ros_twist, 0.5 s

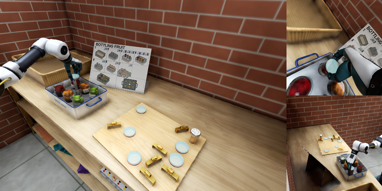R 752 -210 123, 0 0 -100, 97 22 0, 49, tips 16 14 125, 23 79 125, 6 78 125, -10 43 56, -22 42 50. Base. Camera 112 -816 525, 80 20 -56, 27 -96 4

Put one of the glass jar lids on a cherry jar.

twist: {linear: {x: 0.000, y: -0.001, z: -0.007}, angular: {x: 0.00, y: 0.00, z: 0.00}}
gripper: {position: 0.054}
thumb: {thumb_x: -0.002, thumb_y: -0.038, thumb_z: 0.004}
index: {index_x: 0.002, index_y: 0.021, index_z: 0.001}
middle: {middle_x: 0.000, middle_y: 0.023, middle_z: 0.003}
ring: {ring_x: 0.000, ring_y: 0.000, ring_z: 0.000}
little: {little_x: 0.000, little_y: 0.000, little_z: 0.000}
cmd_vel: {linear: {x: 0.000, y: 0.000}, angular: {z: 0.000}}
